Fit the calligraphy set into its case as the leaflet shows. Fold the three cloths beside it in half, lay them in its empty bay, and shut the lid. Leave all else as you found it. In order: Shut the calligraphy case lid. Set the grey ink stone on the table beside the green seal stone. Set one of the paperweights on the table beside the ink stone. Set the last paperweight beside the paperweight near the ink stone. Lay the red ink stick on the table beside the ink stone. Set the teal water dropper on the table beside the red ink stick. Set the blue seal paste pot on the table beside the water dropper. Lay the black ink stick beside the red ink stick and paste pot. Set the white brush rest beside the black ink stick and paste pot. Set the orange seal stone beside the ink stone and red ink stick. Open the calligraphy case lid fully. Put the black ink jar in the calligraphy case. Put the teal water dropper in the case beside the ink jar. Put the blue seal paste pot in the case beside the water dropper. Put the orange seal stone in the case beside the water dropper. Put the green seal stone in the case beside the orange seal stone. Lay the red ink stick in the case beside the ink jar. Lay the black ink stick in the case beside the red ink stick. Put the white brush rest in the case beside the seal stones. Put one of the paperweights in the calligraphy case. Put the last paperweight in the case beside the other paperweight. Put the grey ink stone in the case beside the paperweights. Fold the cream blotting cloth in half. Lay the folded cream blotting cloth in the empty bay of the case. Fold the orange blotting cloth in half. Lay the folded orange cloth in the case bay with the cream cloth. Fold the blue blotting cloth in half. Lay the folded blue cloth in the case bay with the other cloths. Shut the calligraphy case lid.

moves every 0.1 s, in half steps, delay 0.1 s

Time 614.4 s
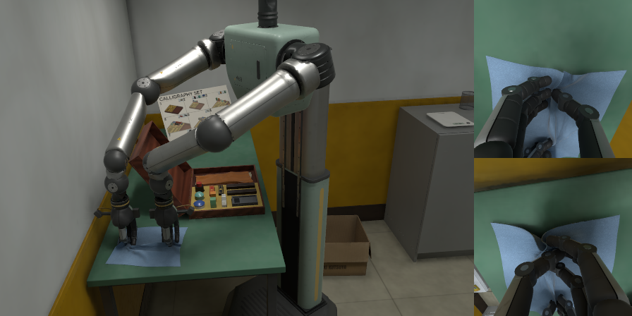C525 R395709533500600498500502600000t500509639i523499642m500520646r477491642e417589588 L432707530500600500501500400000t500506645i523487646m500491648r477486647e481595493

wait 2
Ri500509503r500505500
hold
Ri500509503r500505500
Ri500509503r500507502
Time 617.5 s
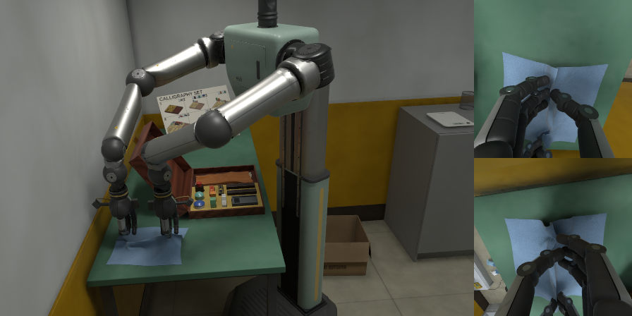C525 R395699532500600498500502600000t500510639i523514646m500521646r477514647e413583592 L432699530500600500502500400000t500504644i523486647m500490649r477486647e481590490

Rt500474505i500503500m500498500r500503500
Rt500477503i500508500m500504500r500508500
Rt500481502i500511500m500509500r500511500
Rt500487499i500510500m500509500r500510500
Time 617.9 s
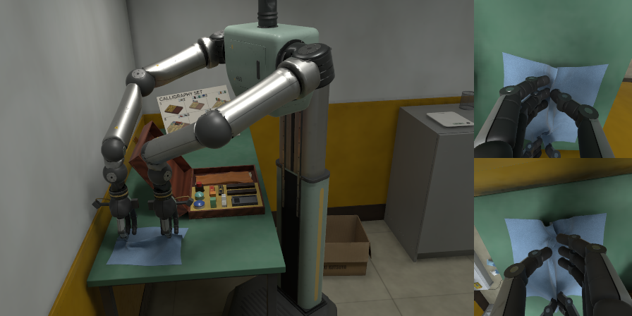C525 R395699532500600498500502600017t500483646i523517647m500519647r477517647e413583591 L432699530500600500502500400000t500504644i523486647m500490649r477486647e481590490

Rt500492499i500507500
hold
hold
hold
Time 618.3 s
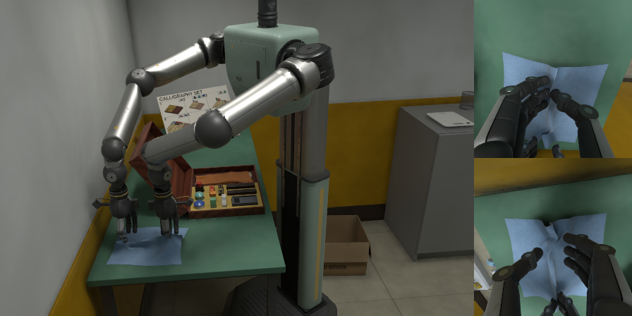C525 R395699532500600498500502600035t500473645i523526647m500526647r477526647e413583591 L432699530500600500502500400000t500504644i523486647m500490649r477486647e481590490

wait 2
R502502500t500497500i500502500m500502500r500502500
R502508498504500501500
R503516496506500501500
R503520494508500499500
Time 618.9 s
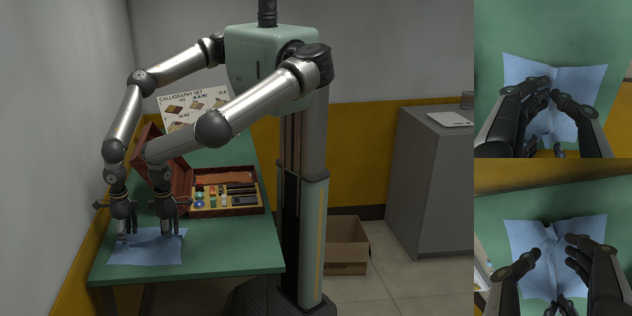C525 R395701532500600500500500600039t500471645i523528647m500528647r477527647e415584588 L432699530500600500502500400000t500504644i523486647m500490649r477486647e481590490

R503524496508500499500
R503522496
R504518499
R504512501
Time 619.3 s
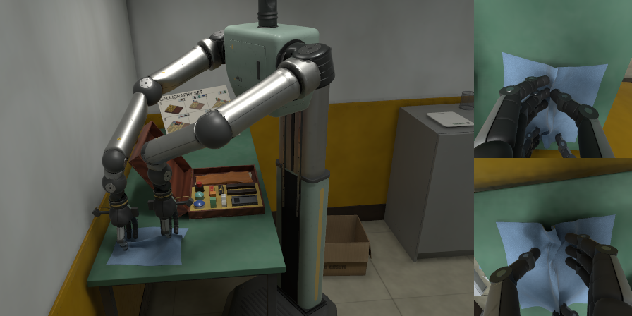C525 R395707531500600504500496600040t500470645i523528647m500528647r477528647e421589583 L432699530500600500502500400000t500504644i523486647m500490649r477486647e481590490

R502506502
R502504502
hold
R504498503
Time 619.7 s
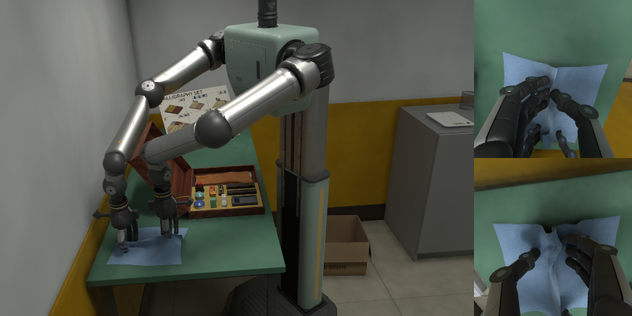C525 R395708531500600504500496600040t500470645i523528647m500528647r477528647e422590582 L432699530500600500502500400000t500504644i523486647m500490649r477486647e481590490

hold
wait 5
R503498505
hold
R504496503
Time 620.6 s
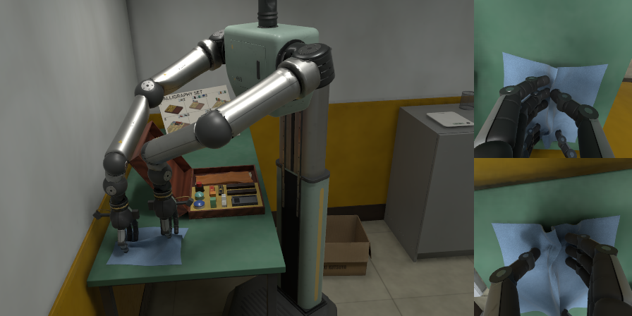C525 R395708531500600504500496600040t500470645i523528647m500528647r477528647e421590582 L432699530500600500502500400000t500504644i523486647m500490649r477486647e481590490

hold
hold
R502500502
R502502500
R504500501
